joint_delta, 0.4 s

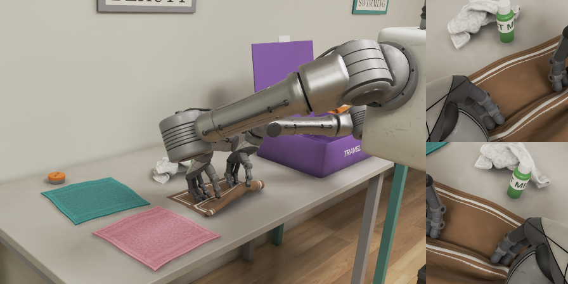R joints 41 28 -57 93 44 -74 70, 605 -48 39, -42 27 -87, 90 0 -43, 55, tips 13 15 134, 25 83 135, 7 88 135, -12 83 132. L joints 52 39 -76 95 54 -59 78, 605 79 34, -42 -27 -87, -90 1 43, 33, tips 15 -28 133, 25 -76 135, 6 -79 135, -11 -81 132. Torso joints 827. Base. Camera -357 1099 667, 66 -69 -31, -71 -71 7

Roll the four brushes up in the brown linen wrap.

R500499500497500501499483t501513499i500496500m500495500r500497499 L500500500498502500499490t500494499i500505500m500505500r500502500 B500500500
